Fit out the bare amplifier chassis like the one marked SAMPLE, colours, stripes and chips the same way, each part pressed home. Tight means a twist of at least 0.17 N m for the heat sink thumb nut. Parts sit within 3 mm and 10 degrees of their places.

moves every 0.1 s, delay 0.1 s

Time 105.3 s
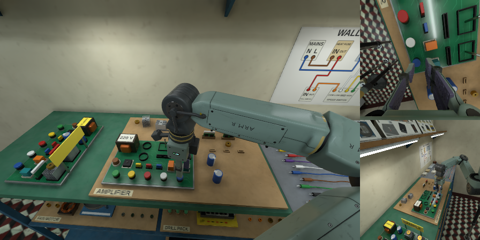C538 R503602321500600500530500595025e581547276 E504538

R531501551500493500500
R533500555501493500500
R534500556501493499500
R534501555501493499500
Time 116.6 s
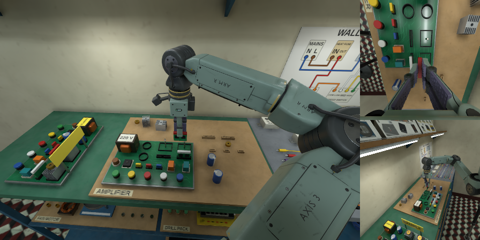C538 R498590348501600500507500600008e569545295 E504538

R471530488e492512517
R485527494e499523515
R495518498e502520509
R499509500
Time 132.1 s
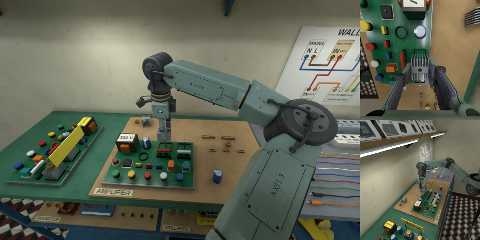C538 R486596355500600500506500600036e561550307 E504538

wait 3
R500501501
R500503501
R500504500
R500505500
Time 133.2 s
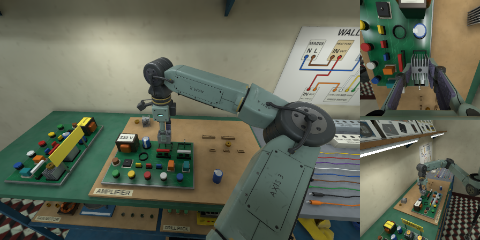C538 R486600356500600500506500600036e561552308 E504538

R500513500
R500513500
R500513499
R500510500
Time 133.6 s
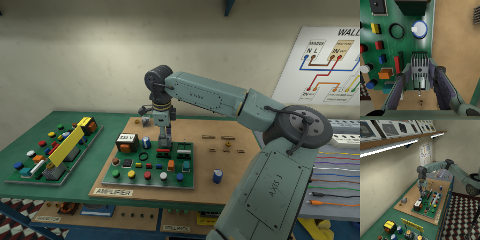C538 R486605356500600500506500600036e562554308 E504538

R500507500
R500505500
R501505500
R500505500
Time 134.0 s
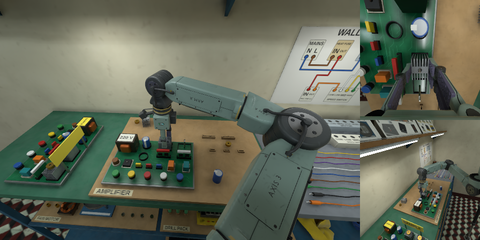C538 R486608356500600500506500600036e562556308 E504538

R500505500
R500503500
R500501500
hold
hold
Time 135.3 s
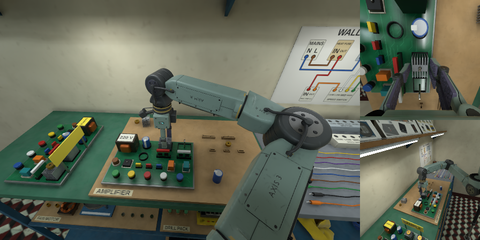C538 R486606355500600500506500600045e562555308 E504538

R511475493500505500500
R521486484500511500500
R533495475500516500500
R543499468500520500500
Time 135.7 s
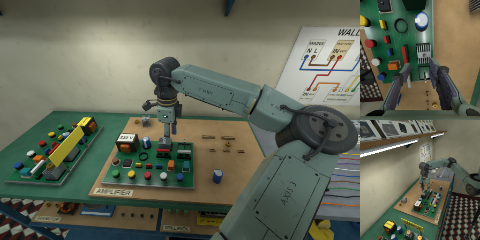C538 R492597351500600501517499598045e565550302 E504538

R550500463499524500500
R550500463499524500500
R550501463499524500500
R551502462499524500500
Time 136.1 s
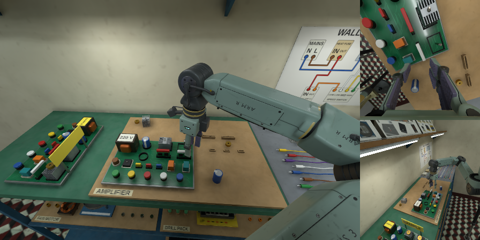C538 R514597335500600501550499587045e580550280 E504538

R545507467499522500500
R535515474499517500500
R524519482499512500500
R512517491499506499500
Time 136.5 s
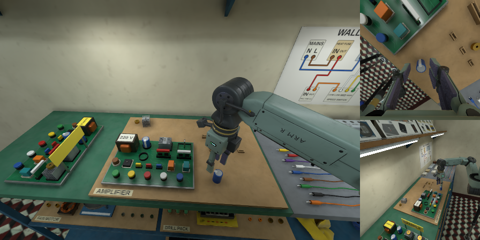C538 R531602322499600501573500568045e588554254 E504538

R504512497
hold
R501501500500500500500
hold
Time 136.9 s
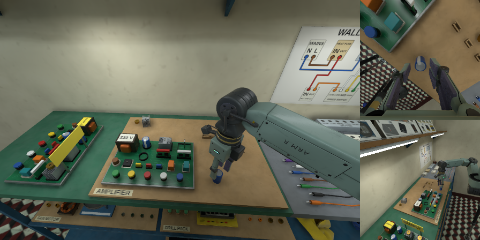C538 R533606320500600500575500566045e589556250 E504538

hold
hold
R501505500
R502511500
R501515500
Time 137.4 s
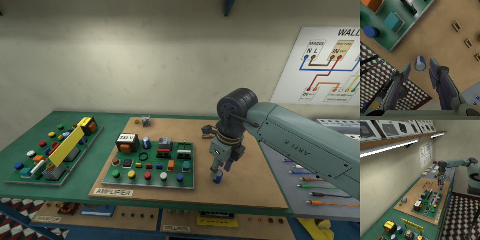C538 R533606320500600500575500566045e589557250 E504538

R501515500500500500473
R500510500
R500505500
R500502500
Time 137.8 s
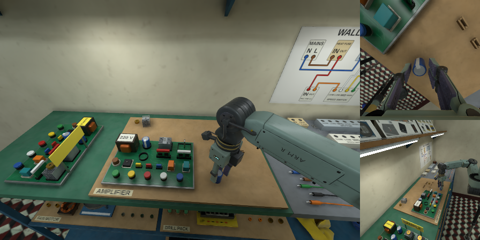C538 R534612320500600500575500566038e590559250 E504538

hold
hold
R500492499
R499482500500499500500
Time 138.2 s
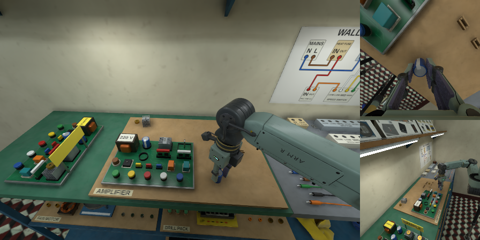C538 R534613320500600500575500566028e590560250 E504538

R492468503500493500500
R482459506500485500500
R466464510500472500500
R452474515499460500500
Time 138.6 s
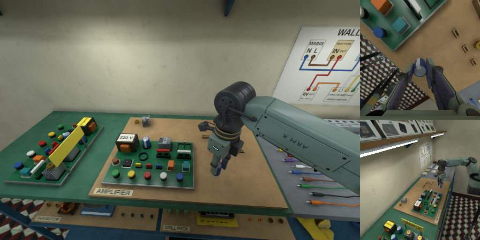C538 R530600322500600501567500574028e588554254 E504538

R445487518499453500500
R443496518500452500500
R443500517501452500500
R441500518500450501500e467494556
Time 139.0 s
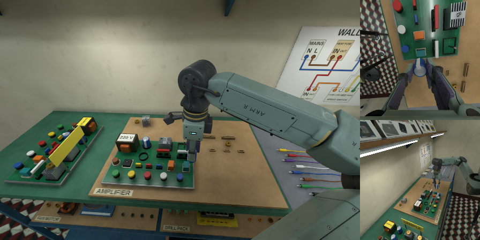C538 R508593329501600500509500600028e581552280 E504538

R441501518500450501500e462493552
R444501517501452501500e459501550
R444504518501452501500
R448509517500456501500
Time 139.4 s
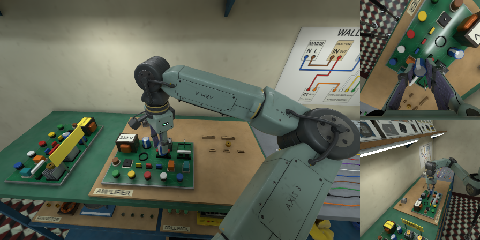C538 R482593336501600500438501579028e564551304 E504538

R460519512500466501500
R475528507501479501500
R489526504501490501500
R498518502
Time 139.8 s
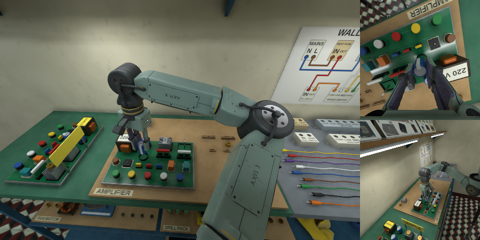C538 R465601342500600499408501539028e550558319 E504538

R500509500
hold
R501501500
hold
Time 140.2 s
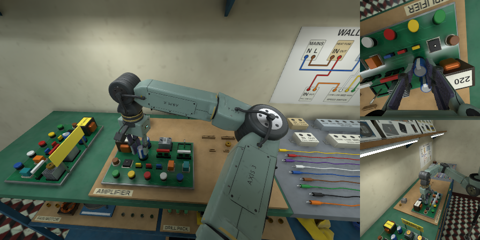C538 R464605342500600500407500536028e550561319 E504538

hold
hold
R501500501
R502501501
R501503501
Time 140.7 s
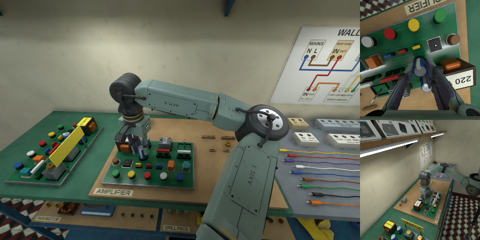C538 R465606342500600500407500537028e551561319 E504538

R500505500
R500505500
R500505500
R500506500
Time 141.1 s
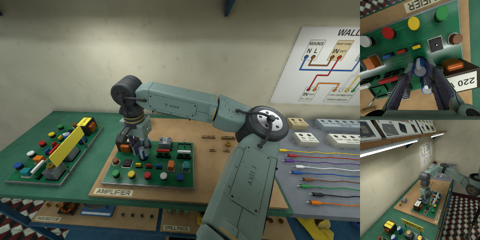C538 R465608342500600500407500537028e551562319 E504538

R500507500
R500508500
R500510500
R500511500
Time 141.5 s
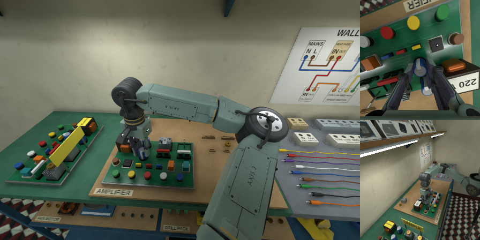C538 R465609343500600500407500537028e551562320 E504538

R500511500
hold
R500510500
R500505500
R500500500
R500499500
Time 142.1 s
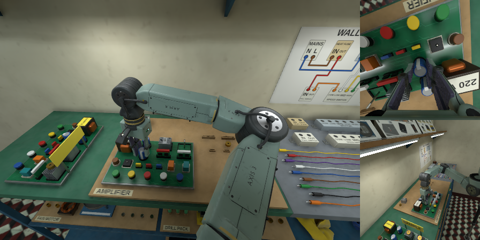C538 R465609342499600500407499537028e551562319 E504538

hold
hold
R500499500500500499510
hold
hold
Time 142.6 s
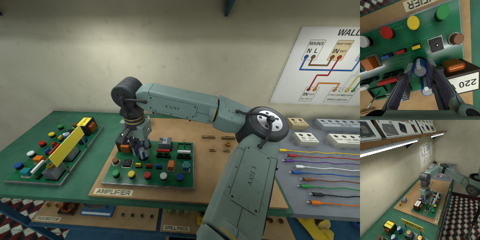C538 R465608342500600500407500537032e551562319 E504538

hold
R500495500
R500487500
R500478500
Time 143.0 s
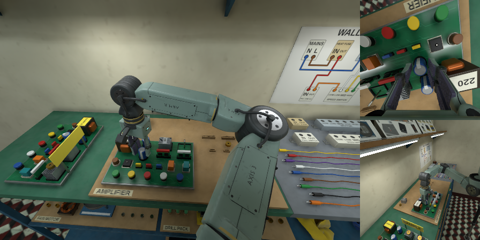C538 R465607342500600500407500537038e551561319 E504538

R500469500
R499471506500498500514e495483498
R498484517500495500500e493482498
R496494533500491500500e488488503
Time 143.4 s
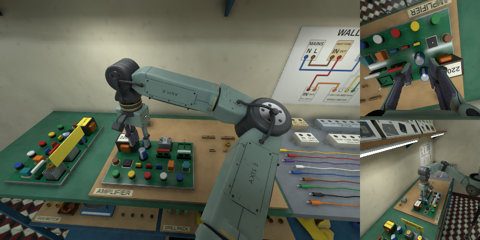C538 R465595344500600500406500535043e549555319 E504538

R493499548500488500500e480500512
R492500559500485500500e472507518
R491501564500483500500e467508519
R491503566501482500500e462505518
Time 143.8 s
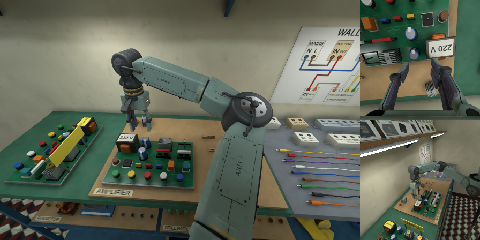C538 R462594366500600499401500516052e541554323 E504538

R491506565502483500500e459507517
R492513560502485500500
R493525548502487500500
R496528532502491500500
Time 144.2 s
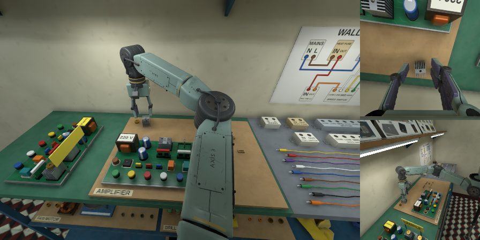C538 R458598392500600499400500492052e523557330 E504538

R498523518
R499514507501498500500
R500506502
R500502500501500500500
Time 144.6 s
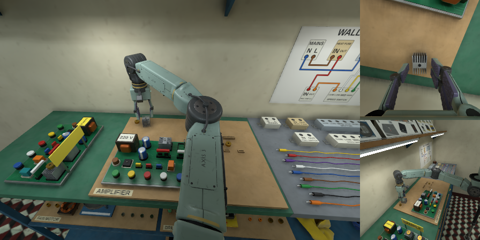C538 R457607399500600499401500486052e517562333 E504538

hold
R500500500
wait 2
R500505500
R500511501500501500500
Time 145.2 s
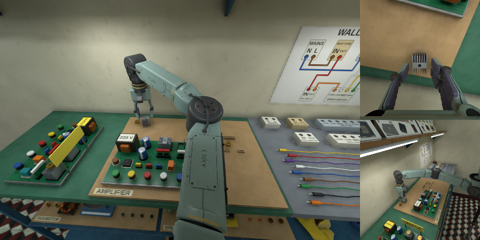C538 R457607399500600500401500486052e517562333 E504538

R501514501
R500513500500500500472
R500509500
R500505500
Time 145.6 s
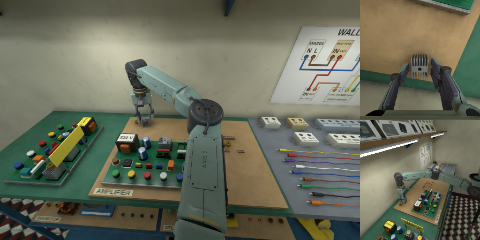C538 R457612399500600500401500486050e518565333 E504538

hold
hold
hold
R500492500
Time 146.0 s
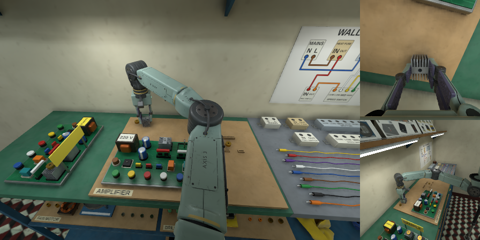C538 R457613399500600500401500486036e518565333 E504538

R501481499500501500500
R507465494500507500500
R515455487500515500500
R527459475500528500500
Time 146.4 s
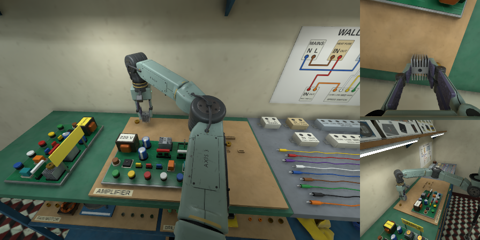C538 R460603397500600500400500494036e519561332 E504538

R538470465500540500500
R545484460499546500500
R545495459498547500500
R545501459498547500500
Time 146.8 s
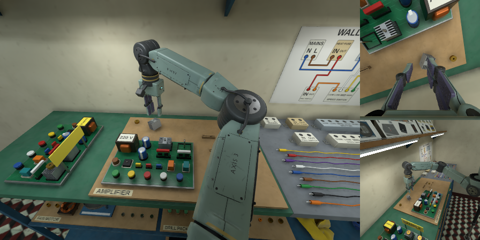C538 R476592382500600502414499550031e538553324 E504538

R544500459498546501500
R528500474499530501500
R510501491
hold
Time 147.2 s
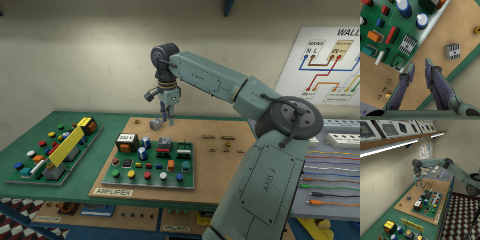C538 R490592369499600502451498587024e557550311 E504538

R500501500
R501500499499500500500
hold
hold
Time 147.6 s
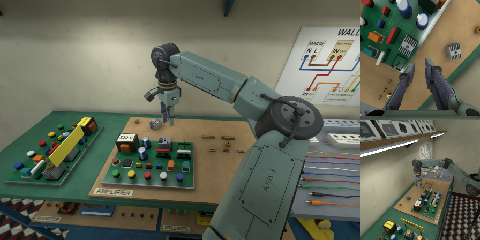C538 R490592369500600500451500587024e557550311 E504538

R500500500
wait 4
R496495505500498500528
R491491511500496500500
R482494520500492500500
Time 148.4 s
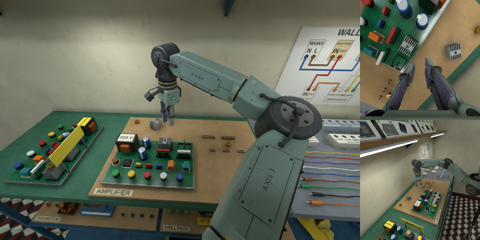C538 R490591370500600500450500587024e556550311 E504538

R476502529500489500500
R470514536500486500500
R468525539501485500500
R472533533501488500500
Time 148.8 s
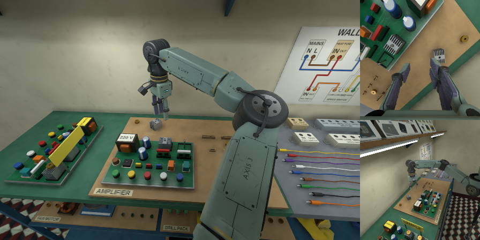C538 R480592381499600499437500578051e544551320 E504538

R480533523501491500500
R489526514
R495517506502498500500
R499508501
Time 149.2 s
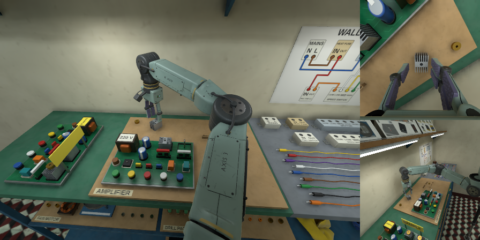C538 R471605392500600499427501568052e533559328 E504538

hold
R500500501500500500500
hold
R500500500
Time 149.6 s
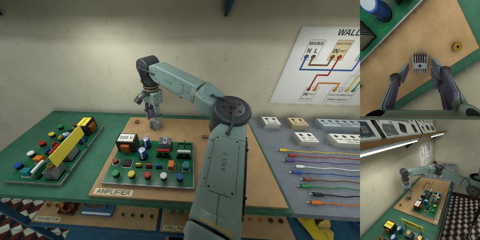C538 R471607392500600500427500568052e533559328 E504538

hold
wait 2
R501505500
R501511500500501500500
R501514501
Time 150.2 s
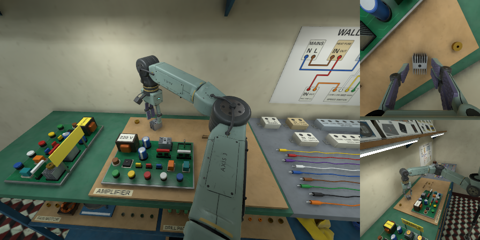C538 R471607392500600500427500568052e533560328 E504538

R501513501500500500472
R500510500
R500505500
hold
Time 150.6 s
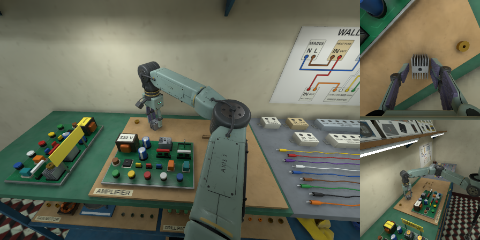C538 R471613392500600500427500568048e534562328 E504538

hold
hold
R500491500
R501480499500501500500
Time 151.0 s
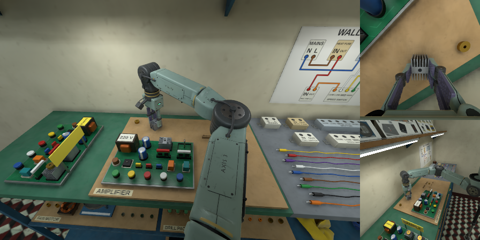C538 R471613392500600500427500568036e534563328 E504538

R504465494500504500500
R511456487500508500500
R523459476500516500500
R533471464499523500500
